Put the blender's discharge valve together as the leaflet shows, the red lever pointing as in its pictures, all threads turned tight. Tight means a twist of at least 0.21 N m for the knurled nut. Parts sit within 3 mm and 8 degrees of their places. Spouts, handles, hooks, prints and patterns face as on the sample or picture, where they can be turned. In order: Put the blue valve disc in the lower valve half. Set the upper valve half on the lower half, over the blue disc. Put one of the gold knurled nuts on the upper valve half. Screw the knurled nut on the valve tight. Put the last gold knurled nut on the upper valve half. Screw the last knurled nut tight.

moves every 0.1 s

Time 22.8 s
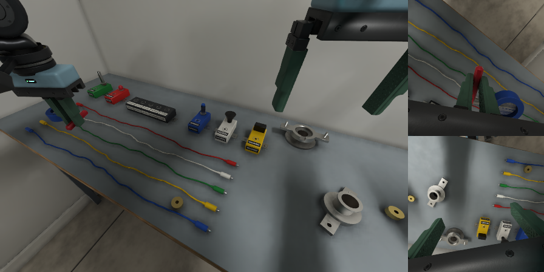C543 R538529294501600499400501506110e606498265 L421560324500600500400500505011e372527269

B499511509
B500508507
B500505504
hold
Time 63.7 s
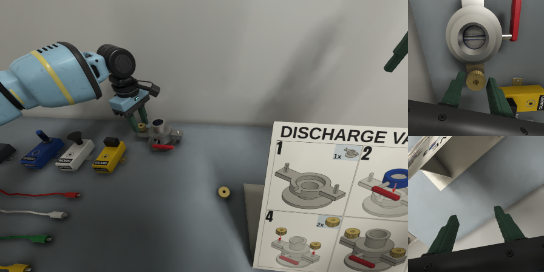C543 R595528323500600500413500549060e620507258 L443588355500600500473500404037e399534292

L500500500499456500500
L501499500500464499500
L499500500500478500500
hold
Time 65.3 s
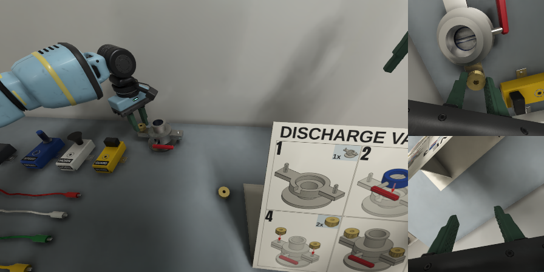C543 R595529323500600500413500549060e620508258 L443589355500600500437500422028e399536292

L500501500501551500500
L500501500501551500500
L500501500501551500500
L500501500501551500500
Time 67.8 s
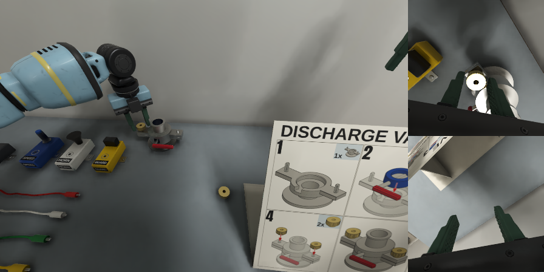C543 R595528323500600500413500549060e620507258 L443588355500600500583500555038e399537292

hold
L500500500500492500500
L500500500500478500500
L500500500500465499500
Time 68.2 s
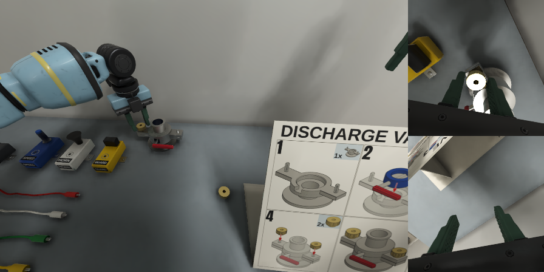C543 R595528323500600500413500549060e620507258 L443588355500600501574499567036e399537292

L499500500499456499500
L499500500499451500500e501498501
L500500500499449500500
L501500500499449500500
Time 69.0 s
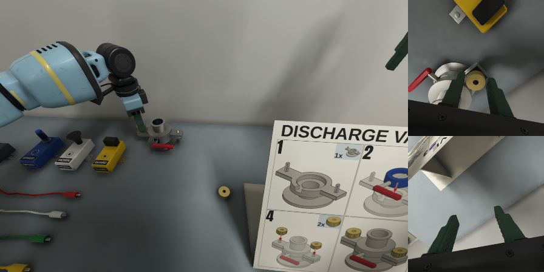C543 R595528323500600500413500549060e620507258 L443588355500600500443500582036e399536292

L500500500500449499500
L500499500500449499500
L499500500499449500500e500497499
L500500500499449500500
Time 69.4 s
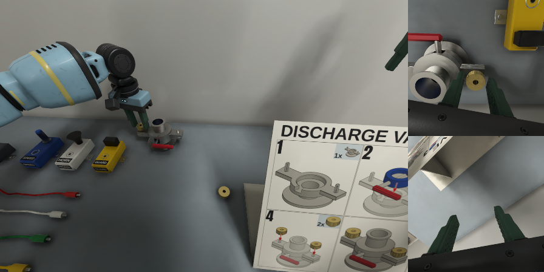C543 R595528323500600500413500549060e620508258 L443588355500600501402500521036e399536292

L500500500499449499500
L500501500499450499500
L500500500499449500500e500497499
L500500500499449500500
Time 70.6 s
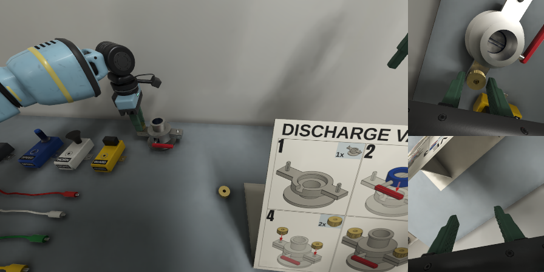C543 R595527323500600500413500549060e619507258 L443587355500600500516500401036e399534292

hold
L500500500500500500482
hold
hold
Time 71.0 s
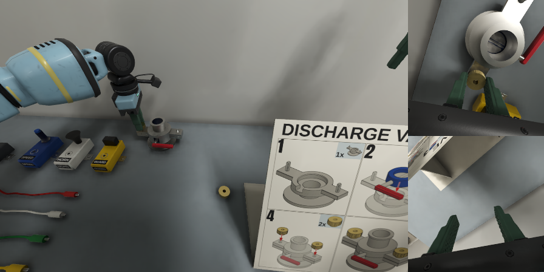C543 R595527323500600500413500549060e619507258 L443587355500600501516501401028e399534292

hold
L500500500500508500500e500496499
L500500500500522500500
L500500500500535500500
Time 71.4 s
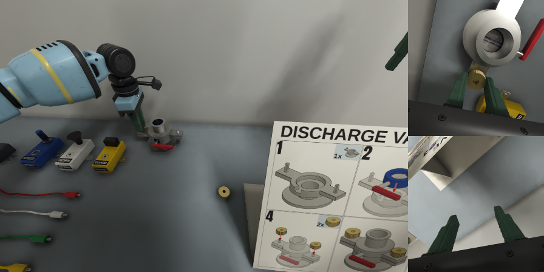C543 R595528323500600500413500549060e620508258 L443588355500600500501500400028e399534292

L500501500501545500500
L500501500501550500500e499502500
L500501500501551500500
L500501500501551501500
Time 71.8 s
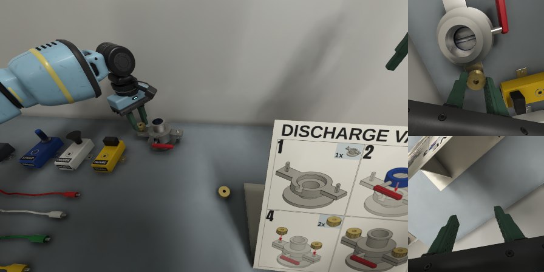C543 R595527323500600500413500549060e620507258 L443587355501600500437500423028e399535292

L500501500502551500500e499499500
L500501500501551500500
L500500500501551500500
L500500500501551500500
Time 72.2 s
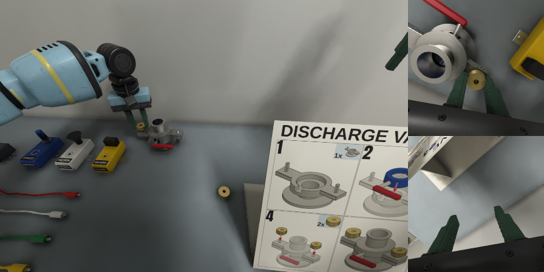C543 R595528323500600500413500549060e620507258 L443588355500600500401500487028e399535292

L500501500501551500500e499499499
L500501500501551500500
L500501500501551500500
L499501500501551501500
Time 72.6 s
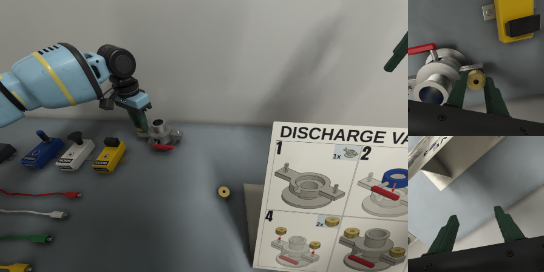C543 R595528323500600500413500549060e620508258 L443589356501600501419500558028e399537292

L499501500501551501500e499499499
L499501500501551501500
L499501500501551500500
L499501500501551500500
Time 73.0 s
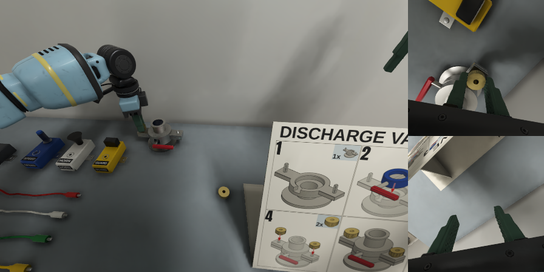C543 R595529323500600500413500549060e620508258 L443589355501600500480500598028e399537292

L499500500502551501500e498500499
L499501500502551501500
L499500500502550500500
L499500500501547500500e499498499
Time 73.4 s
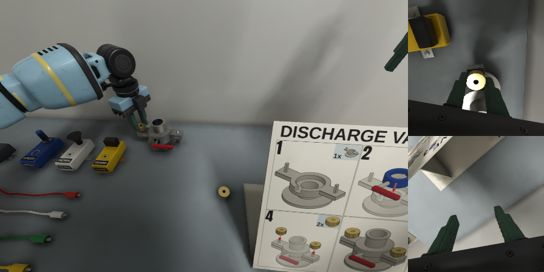C543 R595528323500600500413500549060e620508258 L443589355501600500552499585028e399538292

L500500500501542500500
L500500500501529500500
L500500500501514500500
hold
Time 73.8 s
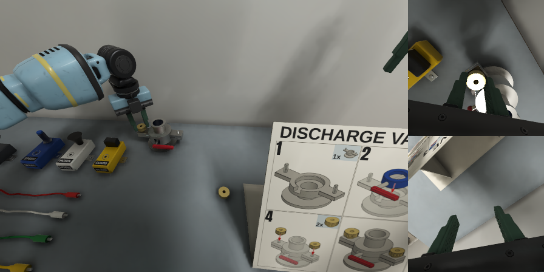C543 R595529323500600500413500549060e620508258 L443589355501600500583500555028e399538292

hold
L499500500501500500510
L499500500501500500508
hold
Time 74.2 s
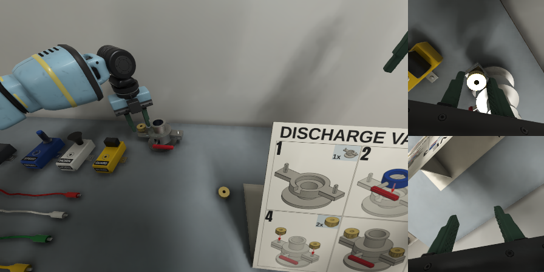C543 R595529323500600500413500549060e620508258 L443589355500600501584499555036e399538292

hold
L501500500500497500500
L501500500500485500500
L500500500499471500500
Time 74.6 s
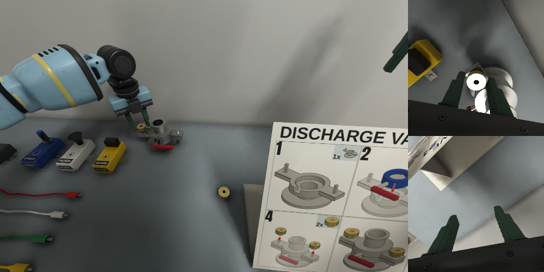C543 R595529323500600500413500549060e620508258 L443589355500600501578499562036e399538292

L500500500499460499500
L500500500499453499500e499499500
L500500500499450500500
L500500500499449500500e501498501
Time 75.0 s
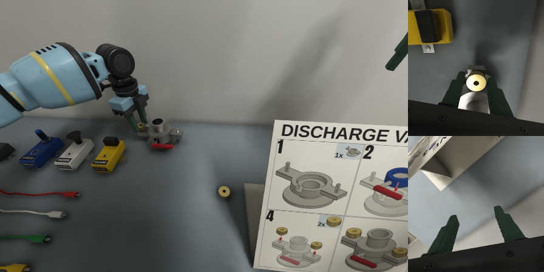C543 R595527323500600500413500549060e620507258 L443588355500600500524500597036e399536292

L501499501500449500500
L500500500499449500500
L500500500499449499500e500498500
L500500500499449499500
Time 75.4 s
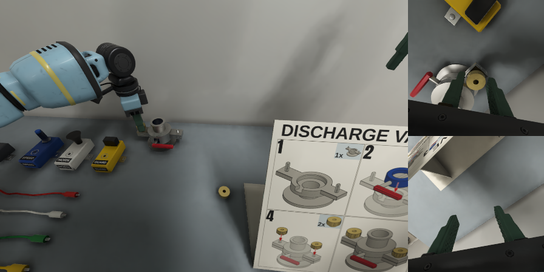C543 R595527323500600500413500549060e620507258 L443588355500600501451500587036e399536292

L500500500499449500500
L500500500499449500500e500497499
L500500500499449500500
L499500500499449500500
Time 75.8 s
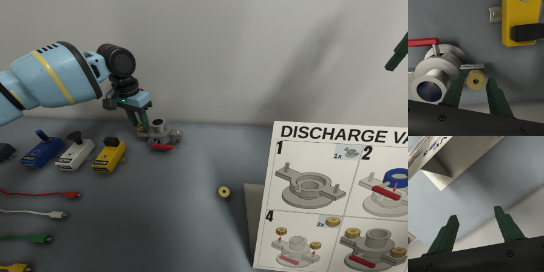C543 R595528323500600500413500549060e620508258 L443588355500600501405500530036e399536292

L500501500499449500500
L500500500500449499500e499498500
L500500499500448499500
L499499499499448499500
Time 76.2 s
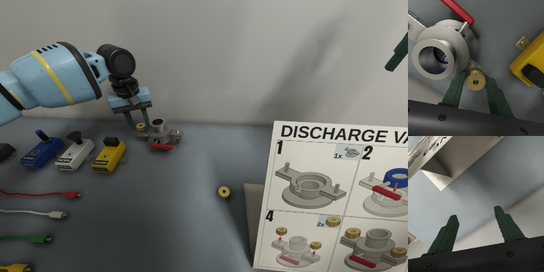C543 R595528323500600500413500549060e620508258 L443588355500600501410501456036e399535292

L500499500499449500500e501497500
L500500501499449500500
L501499501499449500500
L500500500499450499500e499498499
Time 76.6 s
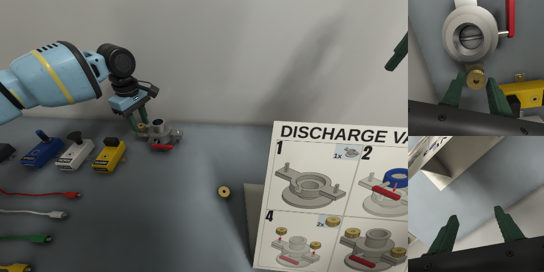C543 R595528323500600500413500549060e620508258 L443588355500600500464500407036e399535292

L500500500500456499500
L500500500500464500500
L500500500499479500500
L500500500500492500500
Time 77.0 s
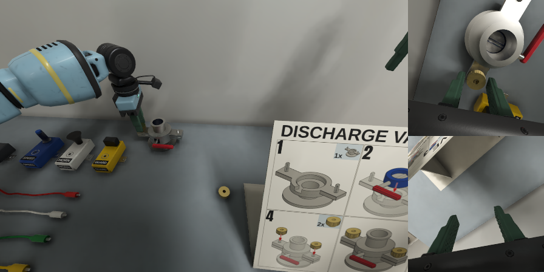C543 R595528323500600500413500549060e620507258 L443588355500600500515500401036e399534292

hold
L500500500500500500482
hold
hold
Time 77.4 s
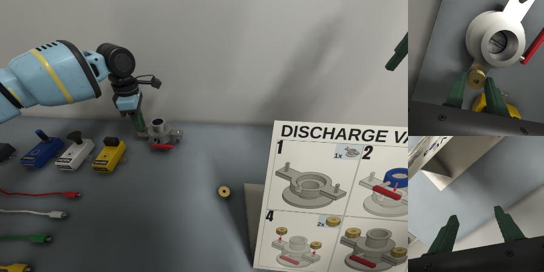C543 R595528323500600500413500549060e620507258 L443588355500600500517500401029e399534292

hold
L500500500500503500500
L500501500500515500500
L500501500500529500500
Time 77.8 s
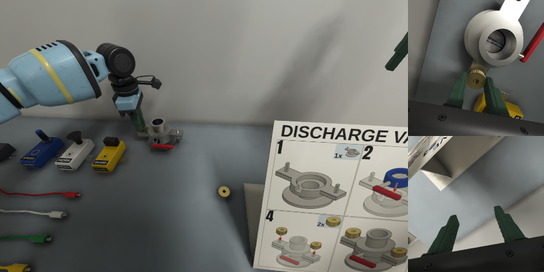C543 R595528323500600500413500549060e620507258 L443588355500600500508500400029e399535292

L500501500501540500500e500498500
L500501500501547500500
L500501500501550500500
L500501500501551500500
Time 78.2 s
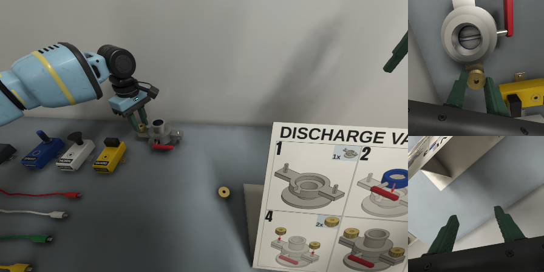C543 R595529323500600500413500549060e620508258 L443589356501600500445500416029e399536292

L500501499502551500500e499500501
L500501499502551500500
L500501499501551500500
L500501499501551500500
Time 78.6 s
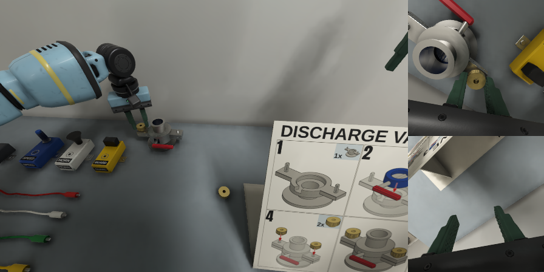C543 R595528323500600500413500549060e620508258 L443588355500600501403501476029e399536292

L500501499501552501500e500499500
L500501499501551501500
L500501499500551501500
L499501499500551501500
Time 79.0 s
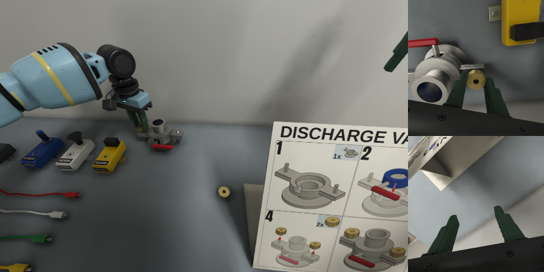C543 R595528323500600500413500549060e620508258 L443589356501600501413500549029e399536292

L499501499500551501500e500500500
L499501499501551501500
L499501500501551501500
L499500500501551501500e500500500
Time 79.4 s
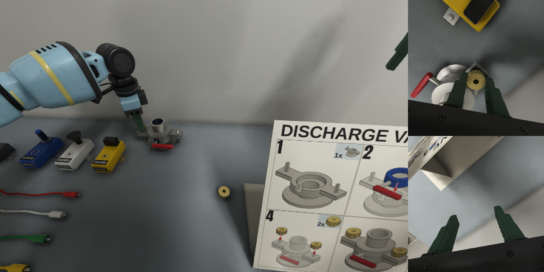C543 R595527323500600500413500549060e620507258 L443588355501600501470499595028e399536292

L499500500501551501500
L500500500501551500500
L500500500501551500500e499500499
L500500500501550501500
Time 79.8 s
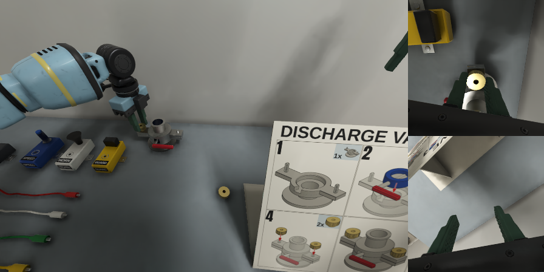C543 R595528323500600500413500549060e620508258 L443589355501600500543499590028e399537292

L500500500502544501500
L500500500501537500500
L500500500501522499500
hold
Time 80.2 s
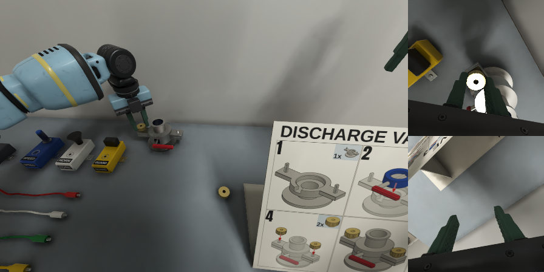C543 R595528323500600500413500549060e620508258 L443589355500600501582499557028e399538292

L500500500500501500500
hold
hold
L500500500500500500510
L500500500500500500508
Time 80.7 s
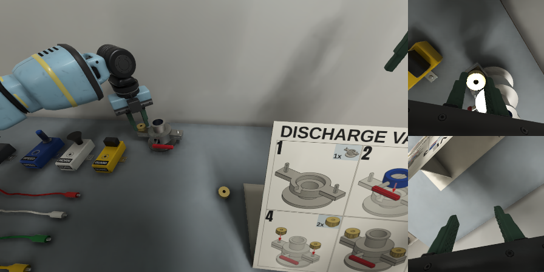C543 R595528323500600500413500549060e620508258 L443589355500600501583499556031e399538292

hold
hold
L500500500500497500500
L500500500500485500500e499497499
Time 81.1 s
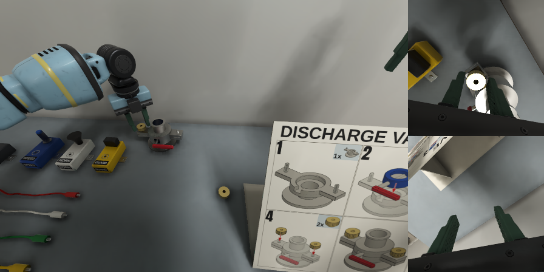C543 R595528323500600500413500549060e620508258 L443589355500600501582499557036e399538292

L500500500500471500500
L500500500499460499500
L500500500499453499500e500498500
L499500500499450500500
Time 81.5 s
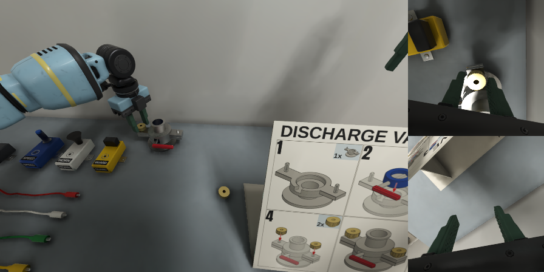C543 R595528323500600500413500549060e620508258 L443589355501600501541499591036e399537292

L500500500499449500500
L500501500499449500500
L500500500499449500500e500496499
L500500500499449500500
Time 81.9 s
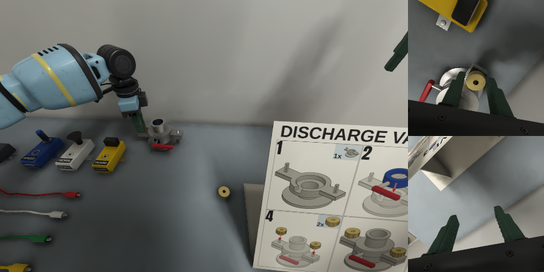C543 R595528323500600500413500549060e620508258 L443589355500600500467500595036e399537292

L500499500500449500500
L500501500499449499500
L500500500499450499500e499497499
L500500500499450500500
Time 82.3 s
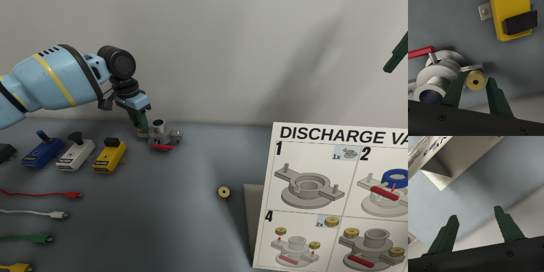C543 R595529323500600500413500549060e620508258 L443589355501600501412500547036e399537292

L500499500499449500500
L500500500499449499500
L500501500499449499500
L500500500499449500500e500498500
